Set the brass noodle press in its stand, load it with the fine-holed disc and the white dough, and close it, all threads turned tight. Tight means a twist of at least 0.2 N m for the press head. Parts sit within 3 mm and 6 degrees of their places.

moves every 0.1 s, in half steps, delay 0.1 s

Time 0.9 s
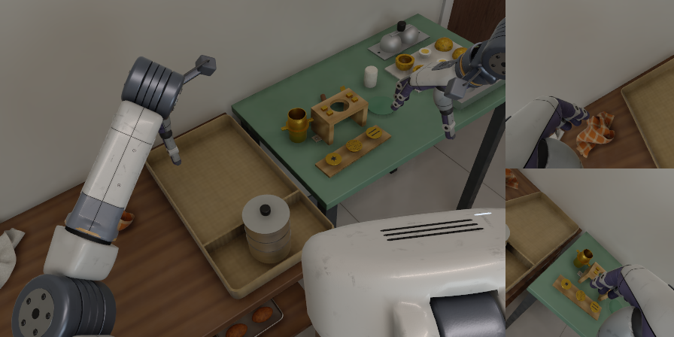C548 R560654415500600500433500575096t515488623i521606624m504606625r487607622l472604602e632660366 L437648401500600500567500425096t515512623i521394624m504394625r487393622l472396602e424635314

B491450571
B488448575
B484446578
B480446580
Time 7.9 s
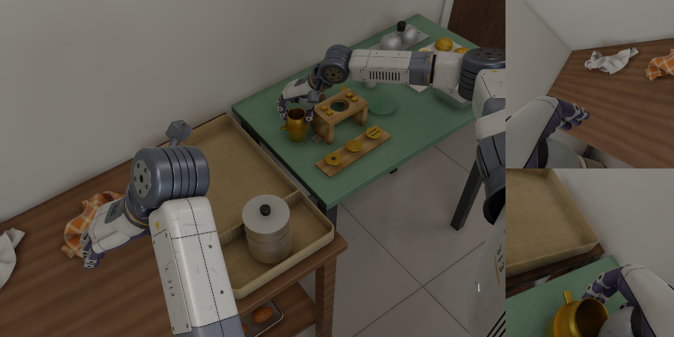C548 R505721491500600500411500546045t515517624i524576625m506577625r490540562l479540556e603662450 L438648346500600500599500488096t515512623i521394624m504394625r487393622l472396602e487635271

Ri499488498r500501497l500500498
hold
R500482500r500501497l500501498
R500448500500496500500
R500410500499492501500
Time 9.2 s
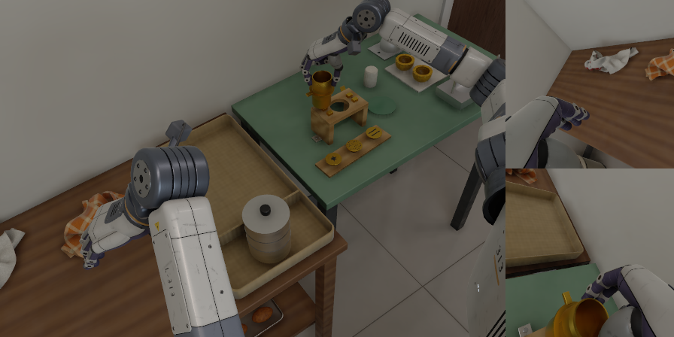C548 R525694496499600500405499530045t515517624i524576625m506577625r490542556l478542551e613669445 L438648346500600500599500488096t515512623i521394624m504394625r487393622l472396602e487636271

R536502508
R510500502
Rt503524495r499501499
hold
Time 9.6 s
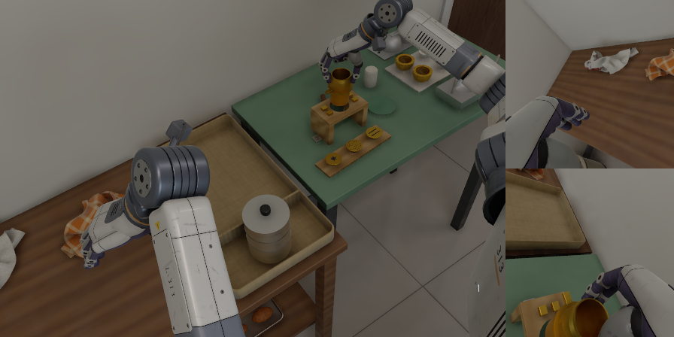C548 R535695498498600500404498526045t515517624i524576625m506577625r490542556l478542551e616673442 L438648346500600500599500488096t515512623i521394624m504394625r487393622l472396602e487635271

hold
R500502500
R501510501500502497500
R501518501
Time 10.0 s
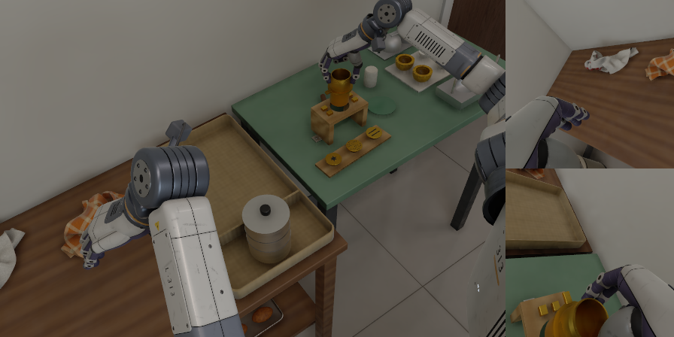C548 R535695498499600500404499526045t516517624i524576625m506576625r489543556l478542551e616673442 L438648346500600500599500488096t515512623i521394624m504394625r487393622l472396602e487635271

R500520500
R499524499
R500528497499498501500
R501536499500496500500
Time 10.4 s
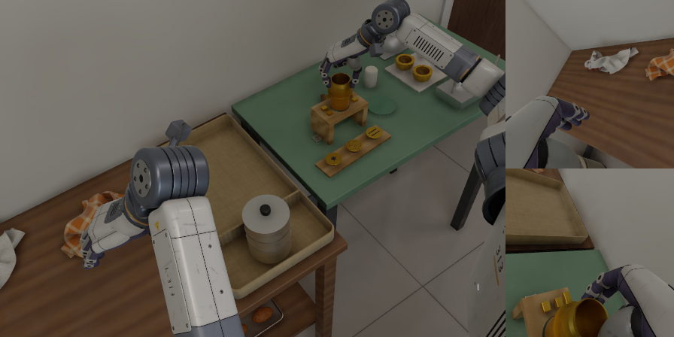C548 R535700498500600500404500527045t516517624i524576625m506576625r489543556l478542551e616674441 L438648346500600500599500488096t515512623i521394624m504394625r487393622l472396602e487635271

R500538500501494501500
R500534500e503506494
R500524500e504502496
R501514499500502500500
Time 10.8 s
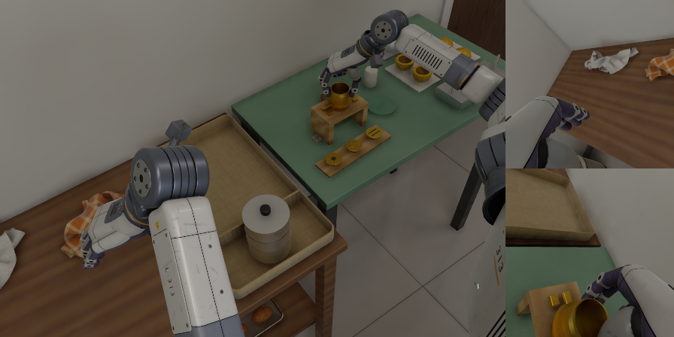C548 R535708498499600500403499524045t516517624i524576625m506576625r489543556l478542551e617676440 L438648346500600500599500488096t515512623i521394624m504394625r487393622l472396602e487635271

R500508497500504500500
R500504497500504500500
R500502500500506500500
R500500500500506500500
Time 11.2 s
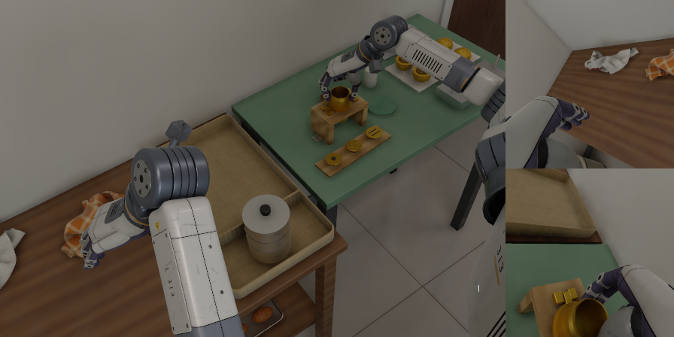C548 R535710498499600500403499526045t516517624i524576625m506576625r489543556l478542551e617677439 L438648346500600500599500488096t515512623i521394624m504394625r487393622l472396602e487635271

R500500500500506500500
R500504500500502500500
R500506500500496500500
R500504500
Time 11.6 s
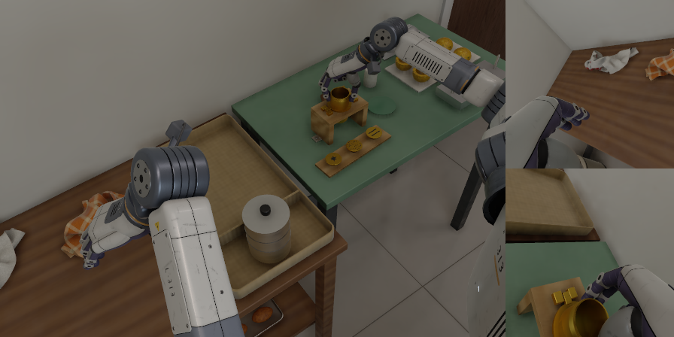C548 R535711498499600500404500529045t515517624i524576625m506577625r489543556l478542551e618677439 L438648346500600500599500488096t515512623i521394624m504394625r487393622l472396602e487635271

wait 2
R500504500t501513498i499493499m500494499
R500502500t500501500i500499500m500499500
Rt500498500i500502500m500502500
Rt500496500i500504500m500504500
Rt500494500i500507500m500507500r500499502l500500501
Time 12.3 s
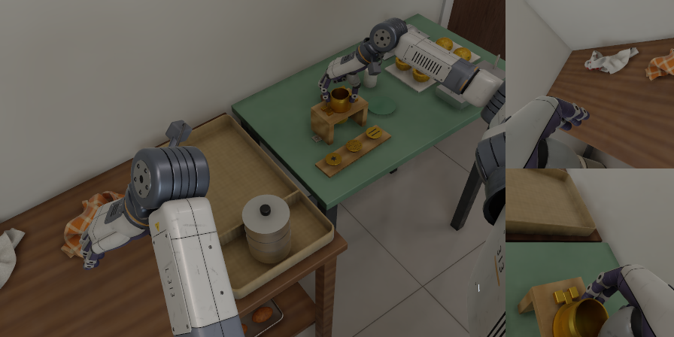C548 R535712498499600500404499527049t515514625i524577625m506578625r489543556l478542551e617677439 L438648346500600500599500488096t515512623i521394624m504394625r487393622l472396602e487635271

Rm500505500r500499504l501498503
Rt500498500r500498507l501497504
Ri499501500l500499504
R500488500500490500500r500500503l500500503
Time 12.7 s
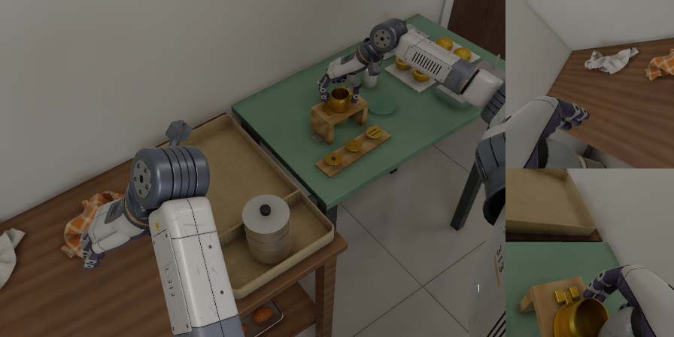C548 R535712498499600500404500527059t515510625i524584625m506584625r490541561l478539555e617677439 L438648346500600500599500488096t515512623i521394624m504394625r487393622l472396602e487635271

R501464499500470500500r500500502l500500503
R502446490500450500500t500503500i500499500m500499500r500500503l501499503
R507448475500438500500t500511500i500495500m500495500r500500501l501500501
R515460454500430500500t500503500i500498500m500498500r500500502l501500502
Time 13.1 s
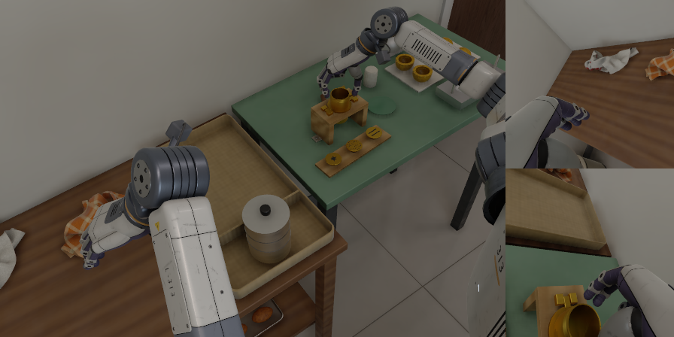C548 R535704496499600500400499504057t515511625i523583625m506583625r490540565l478539558e615674441 L438648346500600500599500488096t515512623i521394624m504394625r487393622l472396602e487635271

R520480433500428500500t500511499i500494500m500494499r500500499l501500499
R524498422500428500500t500496500i500501500m500501500r500500501l500500501e509498498
R525512421499428499500e510498496
R522524432499428499500l500500501e503496500
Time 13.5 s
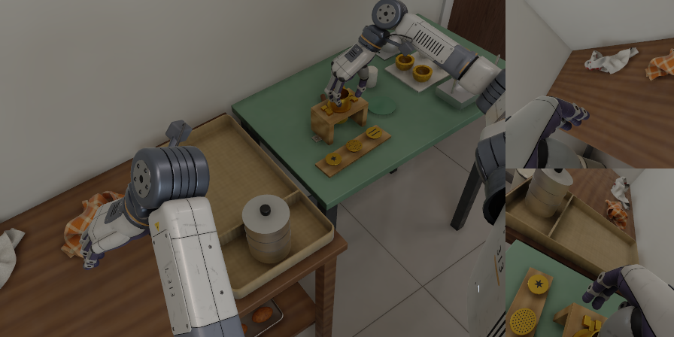C548 R539701483499600500411499455047t515517624i523580625m506579625r490541565l478539559e615673442 L438648346500600500599500488096t515512623i521394624m504394625r487393622l472396602e487635271

R517542447499426499500
R510558464499428499500
R507574481499428499500
R502580493500432500500
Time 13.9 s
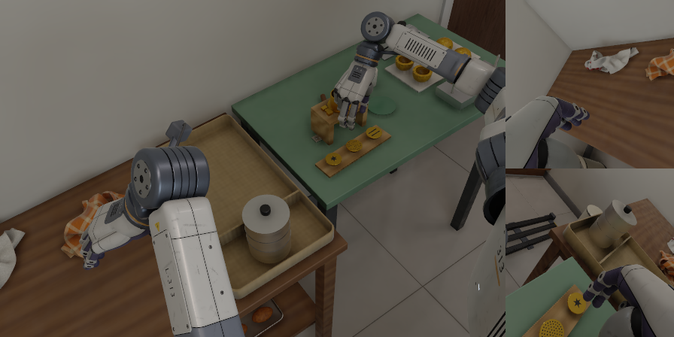C548 R542710473500600500444500417054t515513625i523581625m506581625r490541566l478539559e614672443 L438648346500600500599500488096t515512623i521394624m504394625r487393622l472396602e487635271

R500576497500440500500
R500556500500454500500
R501528501500476500500e481484512
hold
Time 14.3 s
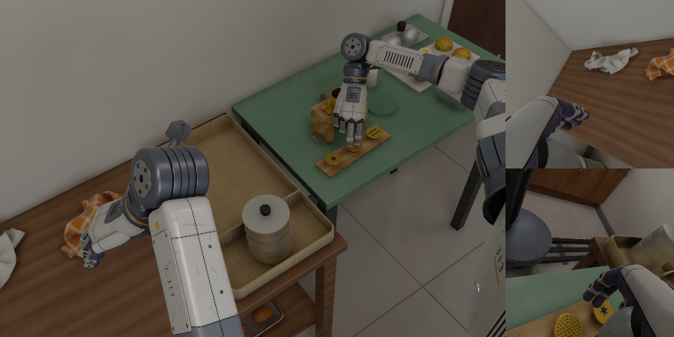C548 R542723473500600499478499402054t515513625i523581625m506581625r490541566l478539559e606668447 L438648346500600500599500488096t515512623i521394624m504394625r487393622l472396602e487635271

hold
hold
R500520500
R500538500
